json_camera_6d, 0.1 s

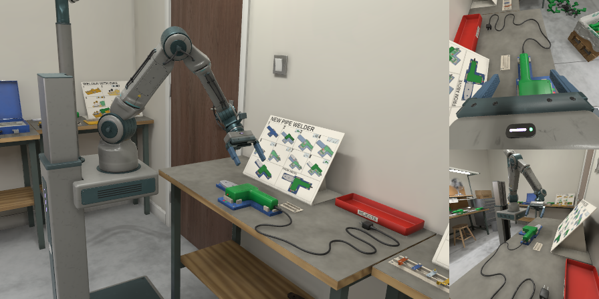R 97 39 1441, 40 81 -43, -82 11 -56, 110. Base. Camera 575, 4 -96 -26
{"arm": {"position": [0.097, 0.039, 1.441], "rotation": [0.403, -0.574, -0.713, -0.823, 0.113, -0.556], "gripper": 0.110}, "base": [0.000, 0.000, 0.000]}

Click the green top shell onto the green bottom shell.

{"done": true}
